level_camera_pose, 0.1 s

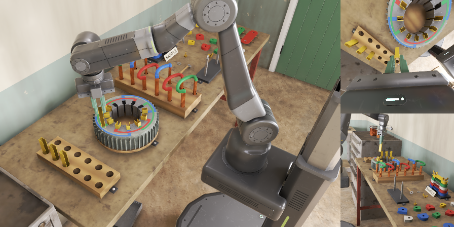R -199 679 753, 6 100 -4, 96 -5 29, 13. Base. Camera 891, 3 67 74, 100 -5 0
R450670438506600496596495529013 B500500500

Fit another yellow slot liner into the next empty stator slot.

R459670452507599493600493497010
